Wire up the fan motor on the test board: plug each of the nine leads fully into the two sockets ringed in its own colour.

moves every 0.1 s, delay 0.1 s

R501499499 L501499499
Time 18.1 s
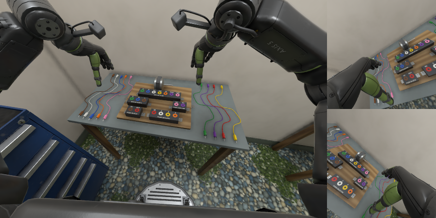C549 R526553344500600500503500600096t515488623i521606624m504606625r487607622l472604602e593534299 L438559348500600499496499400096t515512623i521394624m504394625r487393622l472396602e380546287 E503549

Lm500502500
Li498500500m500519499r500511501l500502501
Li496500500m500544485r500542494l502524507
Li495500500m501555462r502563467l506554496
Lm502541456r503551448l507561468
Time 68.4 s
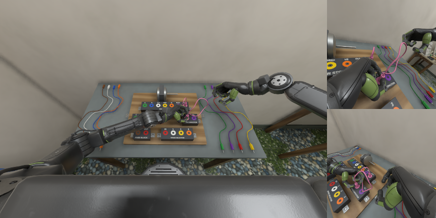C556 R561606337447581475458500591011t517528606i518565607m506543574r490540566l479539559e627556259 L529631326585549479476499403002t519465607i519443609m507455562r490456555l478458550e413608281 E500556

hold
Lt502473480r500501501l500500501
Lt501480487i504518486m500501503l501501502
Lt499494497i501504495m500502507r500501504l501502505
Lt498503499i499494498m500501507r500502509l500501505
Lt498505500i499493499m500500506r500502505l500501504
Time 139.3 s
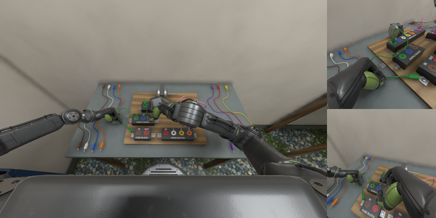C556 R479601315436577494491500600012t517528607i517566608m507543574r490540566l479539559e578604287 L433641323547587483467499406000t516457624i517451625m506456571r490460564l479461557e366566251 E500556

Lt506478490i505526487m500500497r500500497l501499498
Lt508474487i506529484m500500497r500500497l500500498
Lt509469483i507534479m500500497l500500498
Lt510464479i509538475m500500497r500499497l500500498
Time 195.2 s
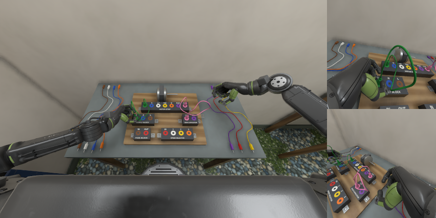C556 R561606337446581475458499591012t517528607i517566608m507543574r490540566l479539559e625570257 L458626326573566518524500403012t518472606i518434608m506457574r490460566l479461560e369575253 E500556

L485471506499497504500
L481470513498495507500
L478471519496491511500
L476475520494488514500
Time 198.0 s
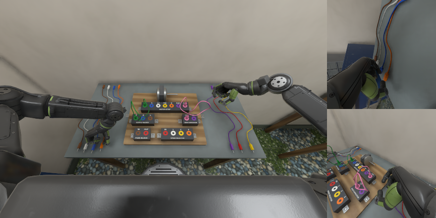C556 R561606337446581475458499591012t517528607i517566608m507543574r490540566l479539559e625570256 L417639289495578437599494485012t518472606i518434608m506457574r490460566l479461560e385558293 E500556

hold
L501497500501501499500
L501495500
hold
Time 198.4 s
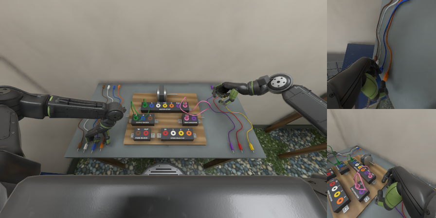C556 R561606337446581475458499591012t517528607i517566608m507543574r490540566l479539559e625570256 L417639290495578438598493484012t518472606i518434608m506457574r490460566l479461560e385557292 E500556

L500498499
hold
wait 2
L499502499500501500500
L499504498
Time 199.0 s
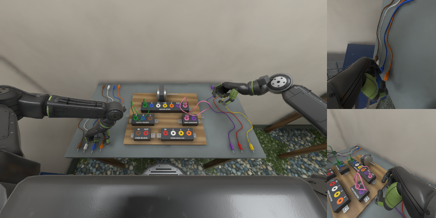C556 R561606337446581475458499591012t517528607i517566608m507543574r490540566l479539559e625570256 L417638290495578438598493484012t518472606i518434608m506457574r490460566l479461560e385557292 E500556

L499505498
L500505499
L500505499
L499505499
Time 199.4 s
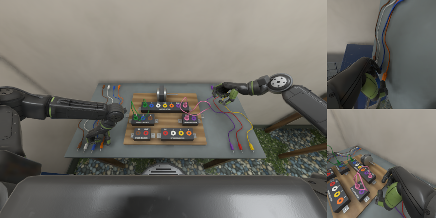C556 R561606337446581475458499591012t517528607i517566608m507543574r490540566l479539559e625570256 L417641289495578438598493483012t518472606i518434608m506457574r490460566l479461560e386558293 E500556

L499505499
L500505499
L500505499
L500505499
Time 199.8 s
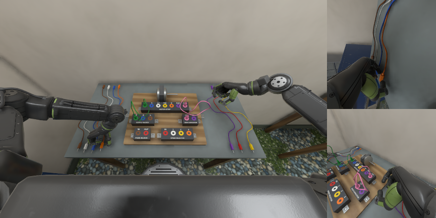C556 R561606337446581475458499591012t517528607i517566608m507543574r490540566l479539559e625570256 L417643289495578438598493483012t518472606i518434608m506457574r490460566l479461560e386560293 E500556

L499505499
L500499499
hold
hold
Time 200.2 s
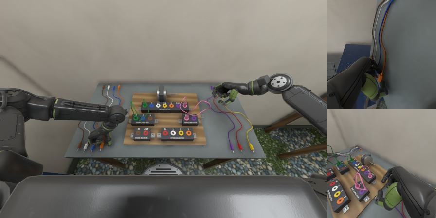C556 R561606337446581475458499591012t517528607i517566608m507543574r490540566l479539559e625570257 L417644290495578438598493483012t518472606i518434607m506457574r490460566l479461560e387560293 E500556

hold
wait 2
L499500500t500496500i500504500
L499501500i500505500
Lt500496500
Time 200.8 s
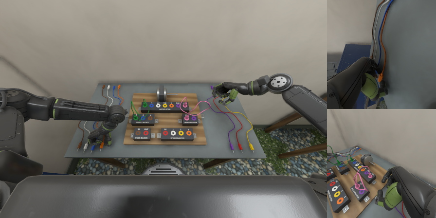C556 R561606337446581475458499591012t517528607i517566608m507543574r490540566l479539559e625570257 L417644290495578438598493483009t518470606i518436608m506457574r490460566l479461560e387560293 E500556

Li501505500
Lt500498500
Lt500498500i501504500
Lt500497500i500502500
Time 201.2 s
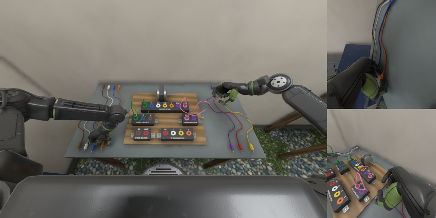C556 R561606337446581475458499591012t517528607i517566608m507543574r490540566l479539559e625570257 L417644290495578438598493483004t518467606i518439607m506457574r490460566l479461560e387560293 E500556

Lt501493496i502508496m500500498r500500499l500500499
Lt502483490i503517490m500500497r500500497l500500497
Lt503476483i505523484m500500497l501500497
Li504522485m500500497r500500497
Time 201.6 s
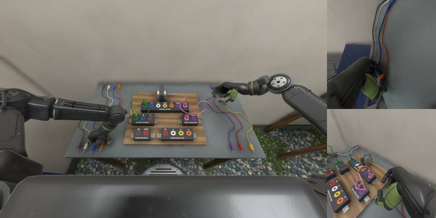C556 R561606337446581475458499591012t517528607i517566608m507543574r490540566l479539559e625570257 L417644290495578438598493483001t518466606i520442606m506457572r490460564l478461558e387560293 E500556

Lt503475482i504522485m500500497r500500497l501499498
Lm500500497l501500498
Lm500500497r500500497l500500498
L499498498i505523484m500500497r500500497l500500498
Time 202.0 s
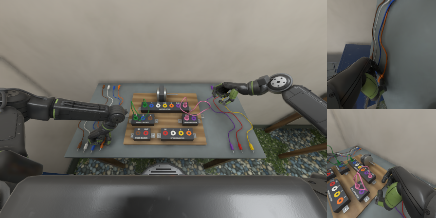C556 R561606337446581475458499591012t517528607i517566608m507543574r490540566l479539559e625570257 L417644290495578438598493483001t518465607i519442607m506457568r490460561l479460555e386560293 E500556

L499494498
L500485500502501499500t503477482i505522485m500500497r500499497l500499498
L502476502505502499500t502480486i504518488m500500497l500499498
L503464505508503499500t501484489i503514491r500499497l500499498
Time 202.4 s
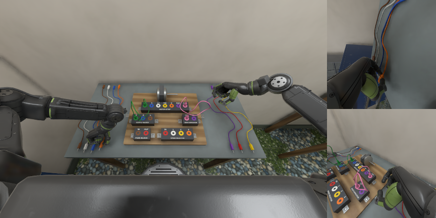C556 R561606337446581475458499591012t517528607i517566608m507543574r490540566l479539559e625570256 L417639290495580440598493482001t519465607i518442608m506457565r490460558l479460553e386559292 E500556

L504454508511504498500t500488492i502511494m500499498r500499498l500499498e493469495
L506448515515504497500t501487491i503512493e494460494
L508445520517505497500t501484489i503514491m500498499r500498500e494456493
L512446526518506496500t502482487i502517489e501459495
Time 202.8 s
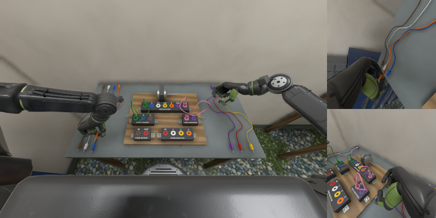C556 R561606337446581475458499591012t517528607i517566608m507543574r490540566l479539559e625570257 L420620296495590457597494475000t518465606i523443608m506456563r490459556l478458550e382546289 E500556

L518450529519506495500t503481487i498518488e505461497
L526455531519506495500t505479486i503521485r499499500e513463504
L534460532519507494500t505477484i505523483e518470509
L542468530519507493500t504479486i505521484e522479514
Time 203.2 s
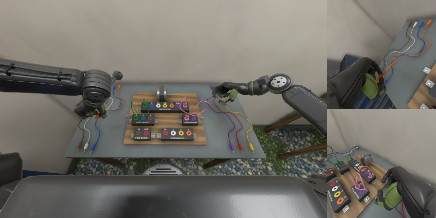C556 R561606337446581475458499591012t517528607i517566608m507543574r490540566l479539559e625570257 L429599311499599485593496464000t518463605i519442608m506455562r490457556l478458550e384528289 E500556

L547475528519507492500t502483489i504518488m500500499r500499499l500499500e527485518
L551483528519507492500t500487493i503514492r500499498l500499499e531490522
L553489528519507491500t500490494i503512493r500500499e536496524
L555495529518507491500t500487493i503514491l501500500e537501525
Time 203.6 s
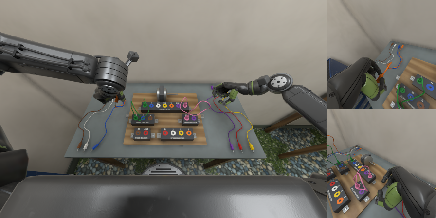C556 R561606337446581475458499591012t517528607i517566608m507543574r490540566l479539559e625570257 L451589325510599513588498453000t519464605i518442608m506455561r490456555l478457550e396521296 E500556

L555499529518507490500t501484490i504516489m500500501e538504523
L555505527518507489500t501481488i504518487r500500501e537515523
L555509524517507489500t502479487i505520485l500500501
L554517520517507489500t502477485i505522483e537532521
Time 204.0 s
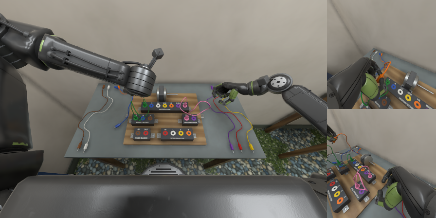C556 R561606337446581475458499591012t517528607i517566608m507543574r490540566l479539559e625570256 L477590339526589537583499444000t519464605i518443607m506455562r490457555l478458550e412523307 E500556

L550526515517507488500e528558519
Re500499501 L545536510517508488500e519579513
L538544507516507488500e515585503
L528545504513506489500e509575494
